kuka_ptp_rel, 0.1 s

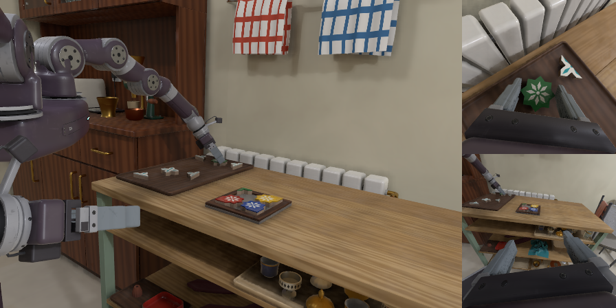R joints 84 71 -8 128 -125 -68 154, 247 -330 911, 70 66 -26, 71 -64 28, 94. L joints 46 83 23 18 45 39 99, 571 570 783, 59 -3 -81, -5 -100 0, 69. Torso joints 727. Base. Camera 324 -826 1120, 20 95 -22, 98 -20 4

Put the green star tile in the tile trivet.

L: PTP_REL {A1 -0.19, A2 -3.47, A3 2.52, A4 1.36, A5 0.35, A6 -0.25, A7 -0.50}
L: GRIP(58.4)
